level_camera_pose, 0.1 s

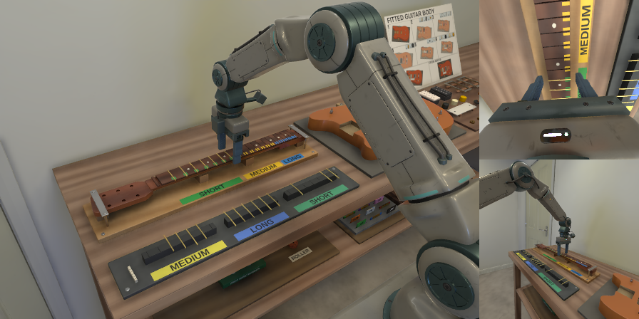R -13 595 845, -1 100 0, 55 1 -84, 65. Base. Camera 650, 2 59 81, 100 -3 0
R497649461499600500555501416065 B500500500

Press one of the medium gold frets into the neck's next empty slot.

R497648461499600500555501416065
